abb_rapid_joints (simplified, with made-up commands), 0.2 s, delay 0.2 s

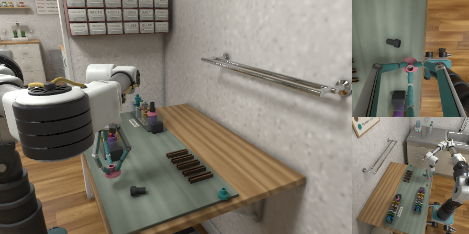R joints 110 74 -105 137 -89 87 92, 321 -242 867, 0 -1 -100, -87 50 -1, 17, tips 0 -15 199, 12 8 200, -13 7 199. Torso joints 269. Base. Camera 186 -972 1332, 41 83 -38, 90 -44 0
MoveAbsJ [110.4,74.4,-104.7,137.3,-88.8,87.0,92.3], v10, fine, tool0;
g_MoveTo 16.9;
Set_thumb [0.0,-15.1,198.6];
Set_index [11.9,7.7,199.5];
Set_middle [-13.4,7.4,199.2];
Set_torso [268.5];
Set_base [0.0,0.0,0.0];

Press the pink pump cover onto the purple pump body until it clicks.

MoveAbsJ [110.8,51.0,-100.7,131.6,-82.7,84.9,109.3], v500, fine, tool0;
g_MoveTo 2.2;
Set_thumb [0.0,0.4,193.3];
Set_index [-9.1,-5.2,190.1];
Set_middle [7.8,-4.1,190.8];
Set_torso [272.0];
Set_base [0.0,0.1,0.0];
